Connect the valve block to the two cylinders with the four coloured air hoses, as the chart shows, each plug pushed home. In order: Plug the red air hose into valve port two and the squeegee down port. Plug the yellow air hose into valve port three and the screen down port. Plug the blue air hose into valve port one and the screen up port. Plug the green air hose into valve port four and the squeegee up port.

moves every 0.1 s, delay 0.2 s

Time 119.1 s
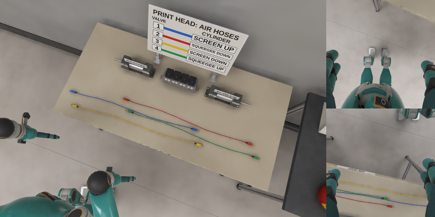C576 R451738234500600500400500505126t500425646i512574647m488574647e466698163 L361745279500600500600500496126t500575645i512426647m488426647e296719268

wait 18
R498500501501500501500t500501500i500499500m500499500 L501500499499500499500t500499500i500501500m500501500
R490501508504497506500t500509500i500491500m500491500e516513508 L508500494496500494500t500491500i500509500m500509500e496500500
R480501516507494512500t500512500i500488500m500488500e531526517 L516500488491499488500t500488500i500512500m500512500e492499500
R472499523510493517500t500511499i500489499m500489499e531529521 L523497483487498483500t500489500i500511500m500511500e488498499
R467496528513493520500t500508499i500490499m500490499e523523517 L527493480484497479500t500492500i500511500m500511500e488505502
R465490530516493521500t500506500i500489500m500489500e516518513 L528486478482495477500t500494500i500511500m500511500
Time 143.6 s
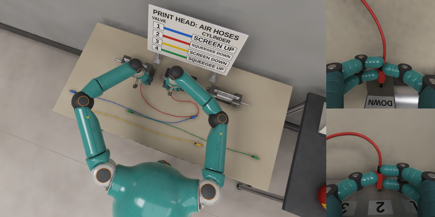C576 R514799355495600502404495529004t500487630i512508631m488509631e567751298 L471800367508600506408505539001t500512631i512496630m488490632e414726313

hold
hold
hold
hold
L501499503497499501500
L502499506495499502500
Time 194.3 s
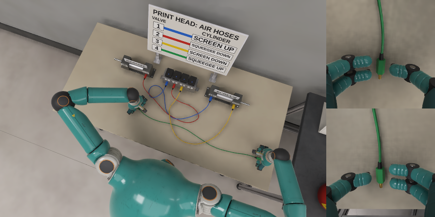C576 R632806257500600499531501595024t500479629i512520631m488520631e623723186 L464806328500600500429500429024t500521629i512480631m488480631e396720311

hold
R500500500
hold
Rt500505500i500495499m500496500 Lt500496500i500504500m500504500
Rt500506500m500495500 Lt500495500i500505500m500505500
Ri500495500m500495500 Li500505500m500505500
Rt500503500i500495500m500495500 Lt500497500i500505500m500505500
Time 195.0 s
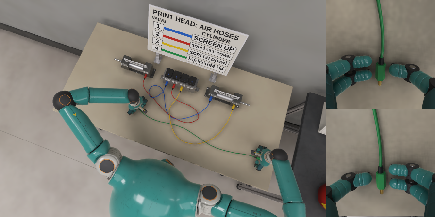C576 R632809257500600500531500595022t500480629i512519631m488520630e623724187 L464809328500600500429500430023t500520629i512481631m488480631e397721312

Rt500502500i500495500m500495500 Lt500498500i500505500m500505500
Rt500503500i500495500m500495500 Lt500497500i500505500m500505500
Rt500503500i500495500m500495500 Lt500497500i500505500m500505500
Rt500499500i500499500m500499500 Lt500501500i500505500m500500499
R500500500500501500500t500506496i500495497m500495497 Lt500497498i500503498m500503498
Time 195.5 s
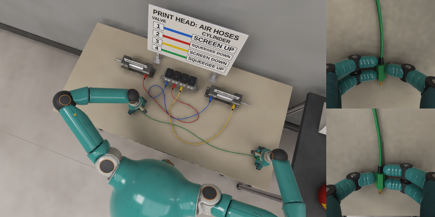C576 R632809257500600500531500595009t500485630i512511631m488513631e623724187 L464809328500600500429500430010t500515630i512488631m488488631e397721312

Rt500512491i500490493m500490493 Lt500490493i500507495m500508495
Rt500517488i500487491m500486491 Lt500484489i500510492m500512493
Rt500516490i500487493 Lt500488493i500509495m500510495
Rt500515491i500488494m500487494
Rt500512493i500491495m500490495 Lt500488493i500509495m500511495
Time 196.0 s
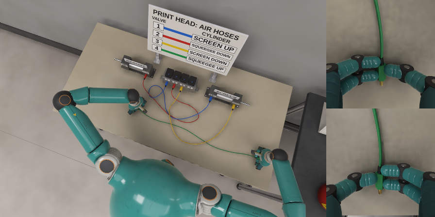C576 R632808257500600500532500595005t500487628i512508629m488510629e623724187 L463809328500600500429500430005t500513628i512492629m488490629e397721312

Rt500513492i500490494m500488494 Li500510495
Rm500489494 Lt500487492i500510494m500512494
Ri500489494m500488494 Lt500486492i500511494
Lt500486491m500513493
Rt500515490i500488493m500487493 Lt500485491i500512493
Rt500517489i500487492m500485492
Rt500517488i500486491 Lt500484490i500513493m500514493
hold
L500500500t500483489i500514492m500515492
R500496500 L500496500
R499490500 L501490499t500482488i500515491m500516491
R497483501t500515491i500488493m500487493 L503483497
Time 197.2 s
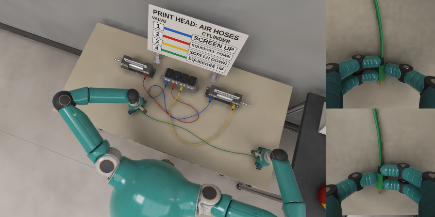C576 R632808257500600500532500595004t500488629i512508630m488510630e623724187 L463809328500600500429500430004t500513629i512492631m488490631e397721312

R494478502t500513492i500490494m500488494 L504479496
R493478503i500489494 L505478495e501490495
R493481503 L505481494
R495489502 L504488496
hold
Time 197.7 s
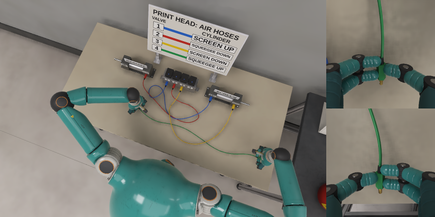C576 R630799257500600500532500595004t500488629i512508631m488510631e622723185 L465799326500600500429500430004t500512630i512492631m488490631e396718310

R500500500
hold
R498500501500499500500
R490498510501494500500 L498499504500502500500
R481495521502488501500 L497497508500505500500
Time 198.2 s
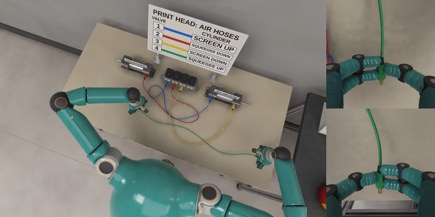C576 R629796258500600500532500595004t500488630i512508631m488510631e622722184 L466796325500600500429500430004t500512630i512492631m488490631e397716309

R473493531503482501500 L496496511500508500500
R467492537504479502500 L494495514500510500500
R463491541504477502500 L492494517500512500500
R460490544504475502500 L491492520500515500500
R458491545505475502500e509516549 L489490527500519500500
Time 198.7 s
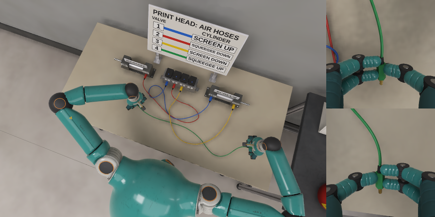C576 R615793273497600505502495600004t500488630i512508631m488510631e627727194 L464794331500600500420500440004t500512630i512492631m488490631e395717309

R457492543505475502500 L485489533500523500500
R456493542504476502500 L483491533500524500500
R455497540504477502500 L483494531500524501500
R454498540505477502500 L483496530501523501500
R452500538504478502500e486510553 L482498527501521500500
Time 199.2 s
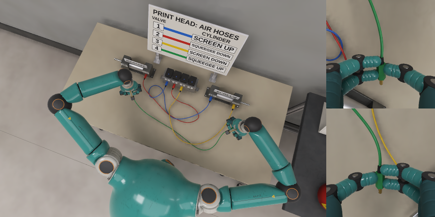C576 R590788297490599509457487589004t500488630i512508631m488510631e630737222 L456789347500600499403500476004t500512630i512492631m488490631e393719308

R450501536504479502500 L481500525500519500500
R449503534504480501500 L482503522500518500500e501501501
R449505533504481501500 L486504517501514500500
R449506532504481502500t500514491i500488493m500487493 L489503513501511500500
R450505531504482502500 L489503511500509500500
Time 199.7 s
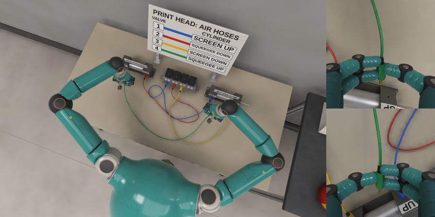C576 R562789317483598511425480563004t500487630i512508631m488510631e622744251 L446789360500600499401500513004t500512630i512492631m488490631e393721309

R453505529503483501500e467505536 L490504510500508500500
R460506526503485501500t500516489i500487492m500486492e469503530 L488506514500510501500
R468508524503488501500t500515490i500488492m500487493e474505523 L487509518501512501500
R481513523502492501500t500516489i500487492m500486492 L492514520500510500500
R494515521501496501500t500514491i500489493m500488493 L499516522500506500500
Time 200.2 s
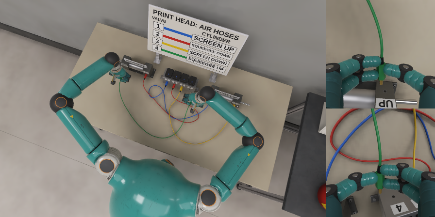C576 R537792333477597509410475535004t500487630i512507631m488510631e604748273 L439792368499600499405500532004t500512630i512492631m488490631e394722310

R502515517501498501500 L503516519501503500500
R504513512 L504513513
R502507506 L502507506
R500502502
L500500500
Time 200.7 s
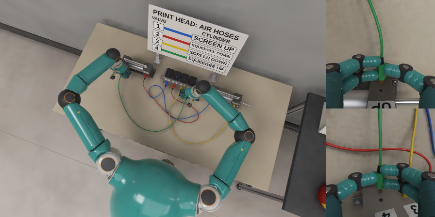C576 R534799342476597509408474529004t500487630i512508631m488510631e596752279 L439800377500600500408500540004t500512630i512492631m488490631e399726316

hold
R501500500
R502499504499500500500 L501500503499500500500
R502498508497499501500 L502500506
R502498509 L503500507
R502499508499500500500 L503500508
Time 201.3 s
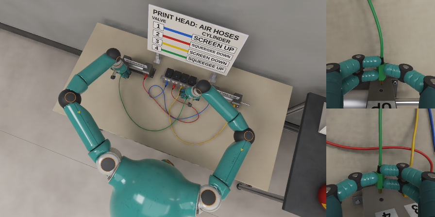C576 R535799343476597509408474529004t500487630i512508631m488510631e596753279 L439800378500600499408500539004t500512630i512492631m488490631e400726317

R503500507 L503500507e508498504
R503500506 L502500506
L501500504
R501500502t500516489i500488492m500486492 L501500502
Rt500517488i500486491m500485491 Lt500482487i500515490m500517490
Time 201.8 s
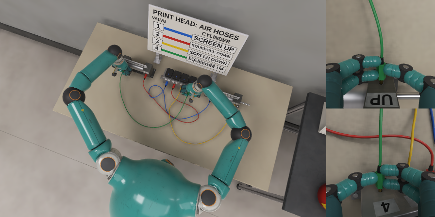C576 R536799347475597506408474529004t500487630i512507631m488510631e592752281 L440800381500600499408500539004t500512630i512492631m488490631e404726319

Rt500519487i500485490m500484490
hold
R501500503 L501500503
R502500505 L502500505
R502500506 L502500506
R502500507501500500500 L502500506
R502500508 L503500507
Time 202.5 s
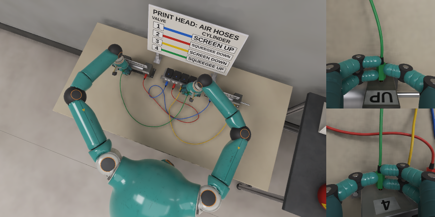C576 R536799348475597506408474529004t500488630i512508631m488510631e592752282 L441800382499600499408500539004t500512630i512492631m488490631e405727320

R503500509501501500500 L503500508500500500500
R504500509 L503500509
R503500509501501500500 L504500509
hold
hold
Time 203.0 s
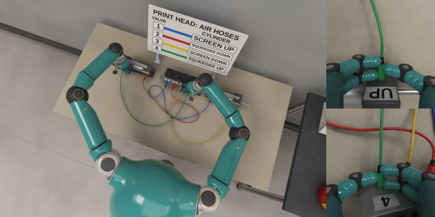C576 R536799349475597507408474529004t500488630i512508631m488510631e591752282 L441800384499600498408500539004t500512630i512493631m488490631e407727321

R503499506 L502500505
R502499505 L501500504
R501499503 L501500503
R501499502 L501500502
R500499500 L500500500
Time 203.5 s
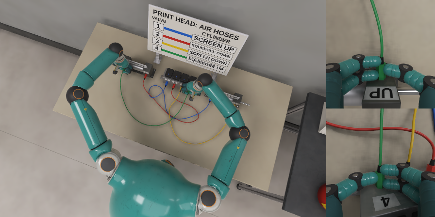C576 R536799349475597507408474530004t500488630i512508631m488510631e591752282 L441800384499600498408500539004t500512630i512492631m488490631e407727321

R500500499 L500500499500500500500
hold
Rt500516489i500487492m500486492
Rt500514491i500489493m500487494
hold
Rm500488493
Rt500509493i500494495m500493495 Lt500487491i500509493m500511493
Rt500499498i500504498m500503498 Lt500499498i500497498m500499498
Rt500492499i500511499m500509499 Lt500508499i500489499m500491499
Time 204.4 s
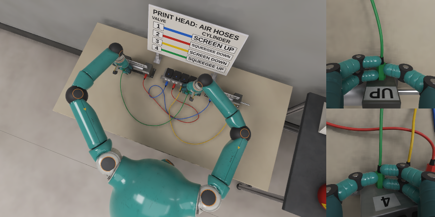C576 R536799349475597508408474530004t500488630i512508631m488510631e592752282 L441800384499600499408500539004t500512630i512493631m488490631e407727321

Rt500491500i500512500m500510500 Lt500509500i500487500m500489500
Rt500492501 Lt500509501
Rt500497500 Lt500504500i500495500m500496500
Ri500501500m500501500 Lt500501500i500499500m500499500
hold
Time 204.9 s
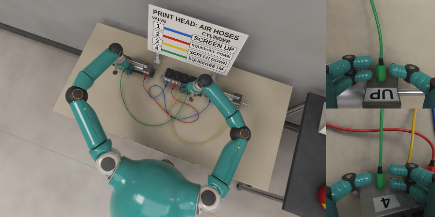C576 R536799349475597508408474530024t500479630i512519631m488520630e592752282 L441800383499600498408500539024t500521630i512480631m488480631e407727320

Lt500499500
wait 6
R500498499 L500499500
R501492497 L499492498
R501484495500500499500 L498484496
R498478489499500496500 L496478489500499500500
R494475482497501492500 L493475482500498500500
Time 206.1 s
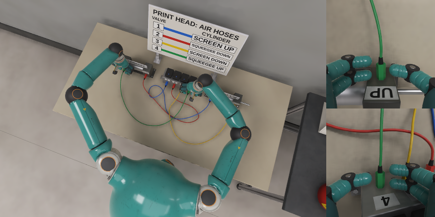C576 R537798348475597508408474530024t500479629i512520631m488520630e592752281 L441799383499600499408500539024t500521629i512480631m488480630e406727320

R488473474496502488500e491473503 L489473473501497500500e476486479
R483472469495502486500e486469504 L487472467501497500500
R484471468495502488500e487475503 L487471467500498500500
R486471470497502492500e491479501 L488472470500498500500
R489475474498501495500e497480497 L490475473
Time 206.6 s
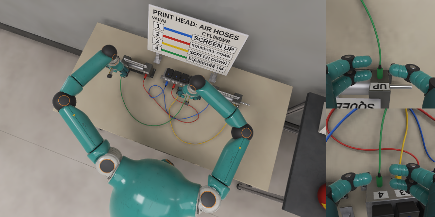C576 R532784337492600503406491533024t500479629i512520631m488520630e589740282 L437785372499600500407499536024t500521629i512480631m488480630e395720311

R491475478e499474494 L492476477e490500491
R493481481e501480494 L493480481e489501489
R495484486e501486495 L494484485
R497491492e500494498 L497491492
L499498498
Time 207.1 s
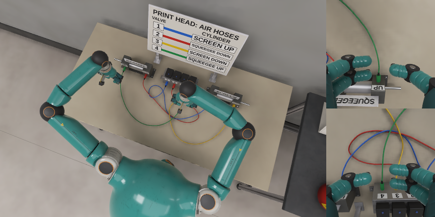C576 R527770323501600501406500534024t500479629i512520631m488520630e587728281 L432771358500600501406499534024t500521629i512480631m488480630e385720301

hold
hold
hold
hold
hold
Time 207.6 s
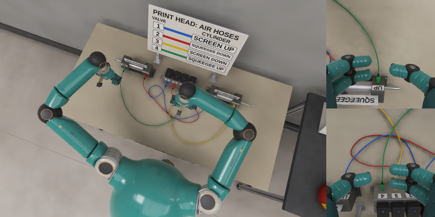C576 R526768321500600500406500534024t500479629i512520631m488520630e587726280 L431769355500600500406500534024t500521629i512480631m488480630e383720299

hold
hold
hold
hold
hold
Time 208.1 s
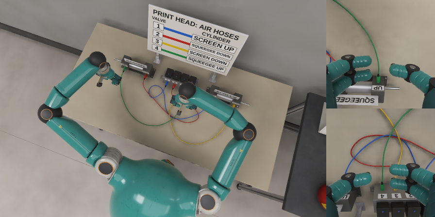C576 R526768321500600500406500534024t500479629i512520631m488520630e587726280 L431769355500600500406500534024t500521629i512480631m488480630e383720299

hold
hold
hold
hold
hold
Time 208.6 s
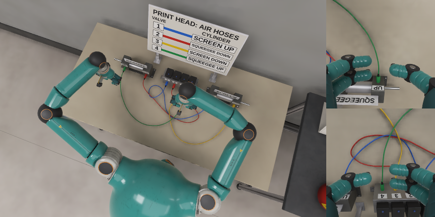C576 R526768321500600500406500534024t500479629i512520631m488520630e587726280 L431769355500600500406500534024t500521629i512480631m488480630e383720299

done
